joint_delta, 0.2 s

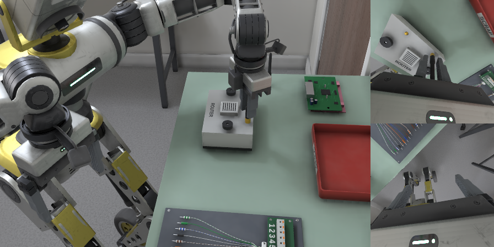R joints 131 60 -96 124 -56 103 -113, 301 -221 213, 0 0 -100, 0 -100 0, 110. L joints 104 56 -92 114 -79 95 -66, 394 224 100, 0 0 -100, 82 -57 0, 23. Torso joints 283. Base. Camera 733 -459 725, -46 60 -66, 82 56 -7

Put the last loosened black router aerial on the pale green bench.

R501500500499501501500500 L490500515500497507234500 B500500500
